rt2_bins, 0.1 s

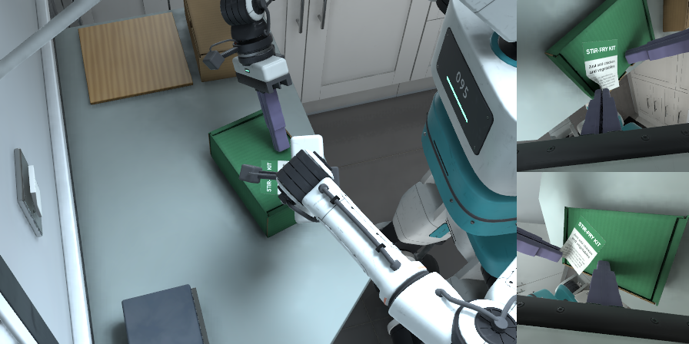R 420 -74 1002, -19 50 -85, 31 -79 -53, 0. L 381 29 1020, -22 -54 -81, -7 -82 57, 2. Base. Camera 577 657 1931, -9 -58 -81, -99 15 0

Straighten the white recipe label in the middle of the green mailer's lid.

0 128 128 128 128 128 128 255 128 128 129 128 129 128 255 128 128 128
